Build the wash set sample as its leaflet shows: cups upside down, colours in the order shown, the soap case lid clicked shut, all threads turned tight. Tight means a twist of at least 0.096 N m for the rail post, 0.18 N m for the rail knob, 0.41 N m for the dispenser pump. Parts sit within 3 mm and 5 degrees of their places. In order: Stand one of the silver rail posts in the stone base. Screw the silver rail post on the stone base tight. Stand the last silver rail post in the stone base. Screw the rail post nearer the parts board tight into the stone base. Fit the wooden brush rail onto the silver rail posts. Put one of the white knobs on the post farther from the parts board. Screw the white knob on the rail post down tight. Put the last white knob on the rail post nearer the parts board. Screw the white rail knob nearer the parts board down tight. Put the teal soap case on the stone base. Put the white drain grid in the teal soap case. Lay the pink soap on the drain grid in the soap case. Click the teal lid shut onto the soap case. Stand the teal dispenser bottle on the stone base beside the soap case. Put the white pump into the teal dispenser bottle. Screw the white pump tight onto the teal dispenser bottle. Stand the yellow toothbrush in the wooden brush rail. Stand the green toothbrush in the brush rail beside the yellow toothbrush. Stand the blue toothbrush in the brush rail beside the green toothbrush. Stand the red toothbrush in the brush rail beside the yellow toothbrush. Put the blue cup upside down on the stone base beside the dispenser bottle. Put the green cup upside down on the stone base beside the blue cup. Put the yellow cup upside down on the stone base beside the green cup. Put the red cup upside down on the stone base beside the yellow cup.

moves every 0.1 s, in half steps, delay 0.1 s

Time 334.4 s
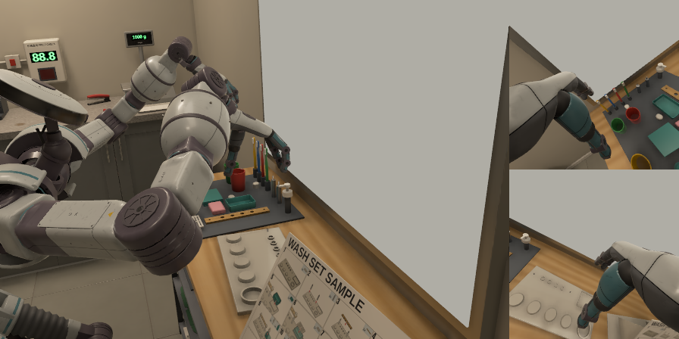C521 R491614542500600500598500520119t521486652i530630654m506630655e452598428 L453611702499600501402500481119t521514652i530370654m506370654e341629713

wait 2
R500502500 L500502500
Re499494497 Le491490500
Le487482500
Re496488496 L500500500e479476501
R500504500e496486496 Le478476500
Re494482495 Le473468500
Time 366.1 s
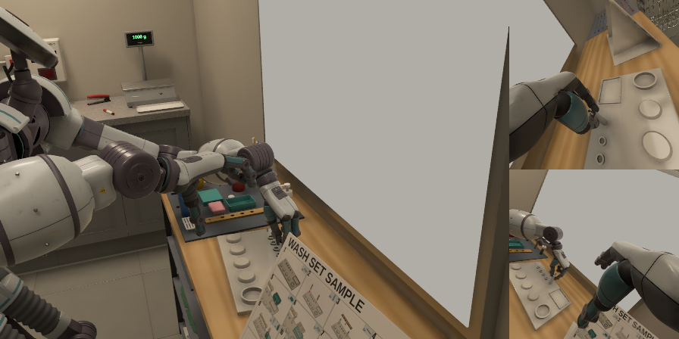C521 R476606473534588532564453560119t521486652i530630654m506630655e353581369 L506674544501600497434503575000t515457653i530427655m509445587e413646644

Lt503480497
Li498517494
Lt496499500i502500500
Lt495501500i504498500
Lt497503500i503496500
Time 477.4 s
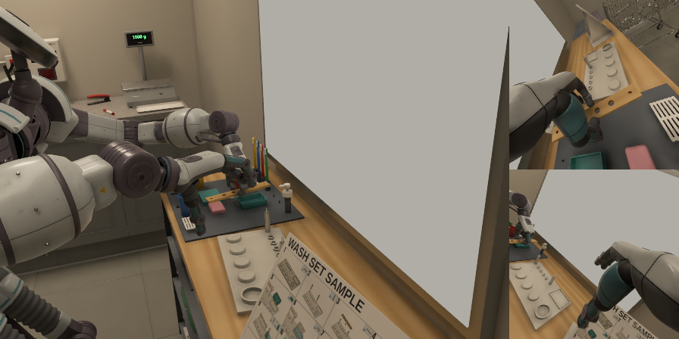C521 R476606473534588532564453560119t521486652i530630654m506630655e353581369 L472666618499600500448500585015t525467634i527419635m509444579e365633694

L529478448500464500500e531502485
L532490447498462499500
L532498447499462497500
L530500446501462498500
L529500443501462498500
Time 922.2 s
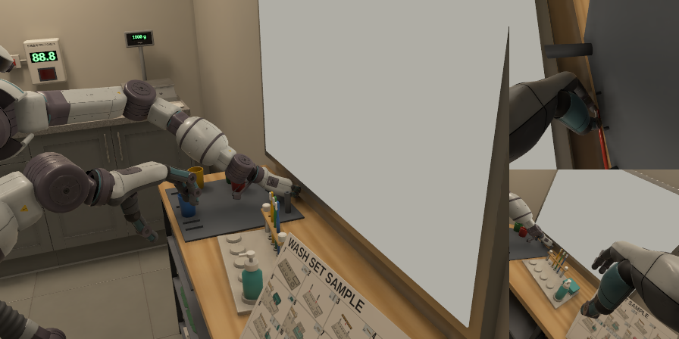C521 R450607463535588531566453559086t521505653i533611655m509611654e327594362 L518693665542556571416494554005t522460654i524424656m509446592e385594671

Lt500493498i501509497m500500496
Lt500491497i501509497
Lt501491497i502510497m500500496
Lm500500496
Lt500492498m500500496
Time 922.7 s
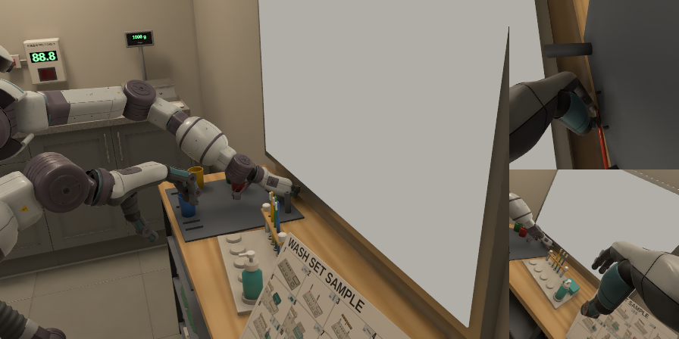C521 R450607463535588531566453559086t521505653i533611655m509611654e327594362 L518693665542556572416494554003t522459653i524426655m509446588e385594671

Lm500500496
L500500500
L496494498m500500496
L490486497
L487482495
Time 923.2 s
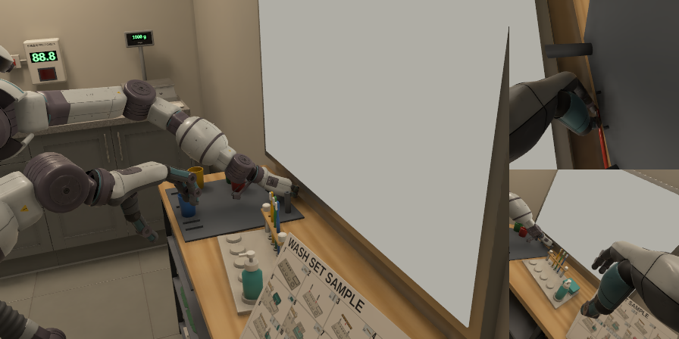C521 R450607463535588531566453559086t521505653i533611655m509611654e327594362 L518692665542556572416494554003t522459653i524426655m509446582e385594671

L483484493i501508498m500499498
L479488493
L476488494
L477490492t501495499i500504499m500499499
L482492495t501497500i500501500m500500501
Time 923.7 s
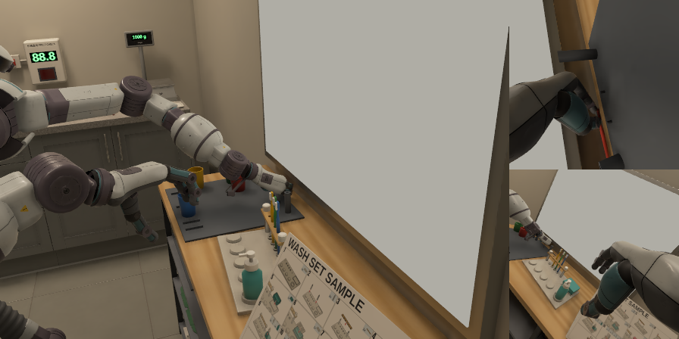C521 R450607463535588531566453559086t521505653i533611655m509611654e327594362 L513688663542556571416494554001t521458653i525429655m509445579e381591675

Li500499500m500500503
Lt499500500i500501500m500501504
Lt499501501i500500501m499501513
Lt500498501i500501501
Lt500497501i500503501
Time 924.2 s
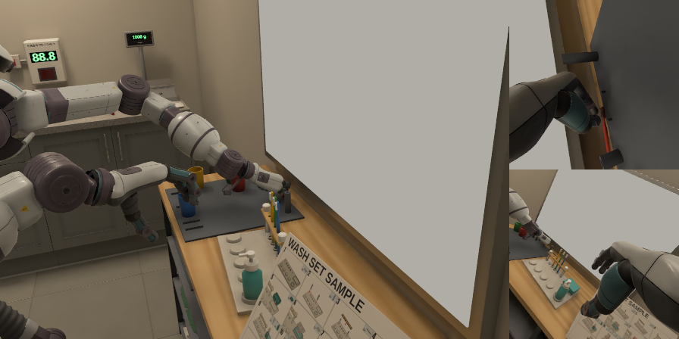C521 R450607463535588531566453559086t521505653i533611655m509611654e327594362 L510687663542556571416494554000t521454652i525432654m509446585e379590677

L500500500500502500500t500502500i499496500
L499498502499506502500
L499498502497512505500
L498498504494520506500
L499496506494528508500i500499500
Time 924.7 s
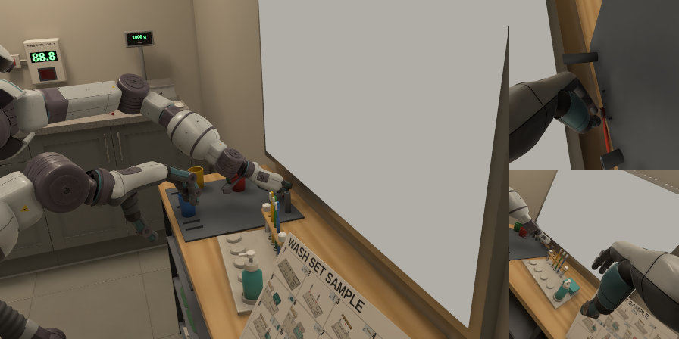C521 R450607463535588531566453559086t521505653i533611655m509611654e327594362 L510687663544557569419493558000t521456653i524428655m508446593e378589677

L499496506493532510500
L500496504492534511500
L501498507492534511500
L502496505492534511500
L502496505492534511500
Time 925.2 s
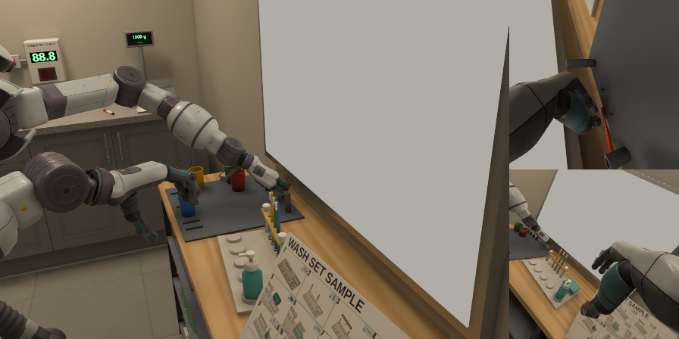C521 R450607463535588531566453559086t521505653i533611655m509611654e327594362 L510687663556566550439492579000t521457653i524427655m508446593e376582680

L503494506492534511500
L502496508491534513500e524478476
L502496505491534513500
L501498507493532512500e523514483
L503496506493532512500e520528484
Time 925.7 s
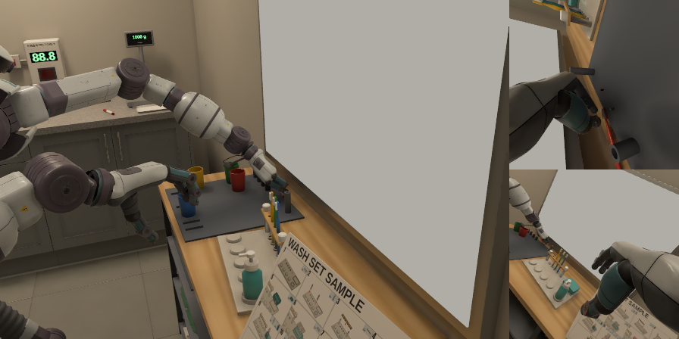C521 R450607463535588531566453559086t521505653i533611655m509611654e327595362 L511686663561575525468494595000t521457653i524427655m508446593e381575675

L502498508491534513500
L501502507492532511500e527548476
L503498504494528511500e525550475
L503502504495522509500
L502506501497516505500e519540476
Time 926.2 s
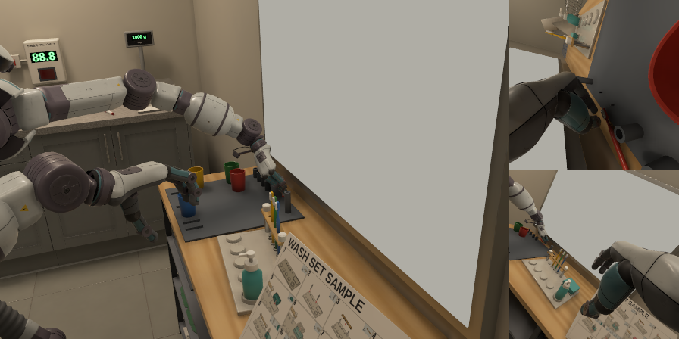C521 R450607463535588531566453559086t521505653i533611655m509611654e327594362 L511685664558582502498499600000t521457653i524427655m508446593e387586670

L500510500498508504500
hold
L500502500
L499500502500500500500
hold
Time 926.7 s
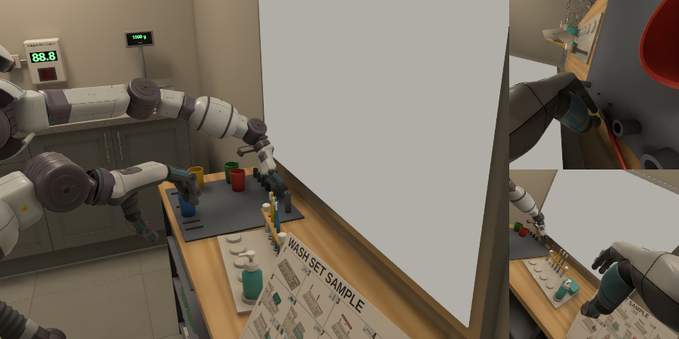C521 R450607463535588531566453559086t521505653i533611655m509611654e327594362 L511687664555583496505501600000t521457653i524427655m508446593e390592666

hold
hold
hold
L500500500498500499500e498512504
L500502500496500500500e495518502
Le497516501
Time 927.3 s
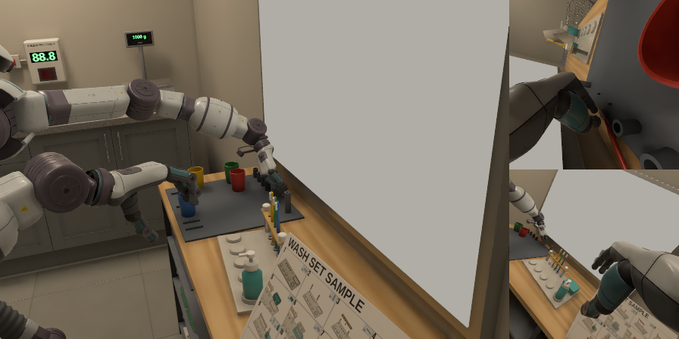C521 R450607463535588531566453559086t521505653i533611655m509611654e327594362 L511687664555583495506502600000t521457653i524427655m508446593e390593666

L500502500497500501500
L500500500496500500500
L498502499
L498502499497500501500
L498502499496500500500
